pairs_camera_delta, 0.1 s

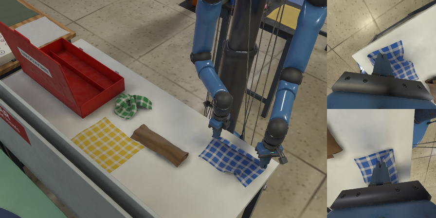R 246 117 1592, -1 68 73, 67 -54 52, 3. L 425 235 1469, -5 73 68, -99 6 -13, 2. Base. Camera 1305, 3 -69 -72

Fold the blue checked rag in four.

R: position x=-8 y=+13 z=+1 rotation rx=+1.6 ry=+0.9 rz=-0.8 grip=+3 | L: position x=-8 y=+14 z=+2 rotation rx=+0.7 ry=+0.4 rz=+0.3 grip=-2 | base forward=+0 left=+0 turn_left=+0.0
